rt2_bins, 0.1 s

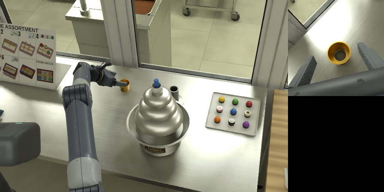R 694 -395 80, 9 -74 -67, -99 -12 0, 84. Base. Camera -531 40 1298, 63 -29 -72, -48 -87 -7

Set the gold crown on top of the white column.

0 128 124 121 128 128 128 61 128 128 128
